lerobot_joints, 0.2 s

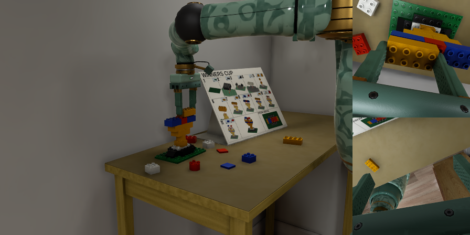R joints 120 46 -92 69 -134 140 151, 542 -362 1188, 0 0 -100, 0 -100 0, 110. L joints 97 33 -100 71 123 -98 84, 580 234 950, -2 1 -100, -27 96 2, 62. Torso joints 329. Base. Camera -269 876 1134, 80 -57 -19, -58 -81 -2
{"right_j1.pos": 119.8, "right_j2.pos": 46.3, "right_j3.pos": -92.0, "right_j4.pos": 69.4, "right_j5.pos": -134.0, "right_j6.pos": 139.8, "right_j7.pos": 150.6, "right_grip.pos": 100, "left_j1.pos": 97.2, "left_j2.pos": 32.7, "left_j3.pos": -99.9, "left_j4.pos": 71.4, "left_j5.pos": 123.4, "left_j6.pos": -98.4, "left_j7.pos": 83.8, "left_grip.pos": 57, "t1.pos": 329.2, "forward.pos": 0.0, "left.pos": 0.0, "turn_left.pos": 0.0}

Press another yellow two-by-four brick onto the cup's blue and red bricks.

{"right_j1.pos": 120.0, "right_j2.pos": 46.4, "right_j3.pos": -92.0, "right_j4.pos": 69.5, "right_j5.pos": -134.0, "right_j6.pos": 139.9, "right_j7.pos": 150.5, "right_grip.pos": 100, "left_j1.pos": 97.4, "left_j2.pos": 32.8, "left_j3.pos": -99.9, "left_j4.pos": 71.8, "left_j5.pos": 123.5, "left_j6.pos": -98.5, "left_j7.pos": 84.2, "left_grip.pos": 70, "t1.pos": 329.0, "forward.pos": 0.0, "left.pos": 0.1, "turn_left.pos": 0.0}
